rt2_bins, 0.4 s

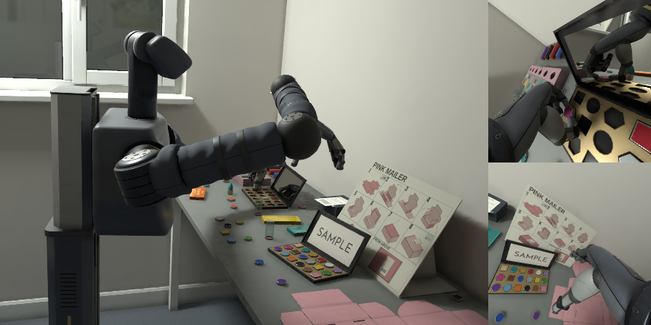R 508 36 318, 0 0 -100, 100 0 0, 96, tips 15 -12 123, 21 106 124, 4 106 125, -13 107 122, -28 104 102. L 478 779 10, -13 9 -99, -37 -93 -4, 11, tips 17 -28 106, 18 -64 108, 6 -43 70, -10 -41 63, -22 -40 57. Base. Camera 124 -1328 659, 13 96 -24, 99 -12 6

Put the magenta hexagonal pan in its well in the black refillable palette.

0 128 128 128 128 128 128 0 128 128 128 128 128 128 128 128 128 128 128 128 128 128 128 128 128 128 128 128 128 218 128 130 128 128 125 128 128 128 128 128 128 128 128 128 128 128 128 128
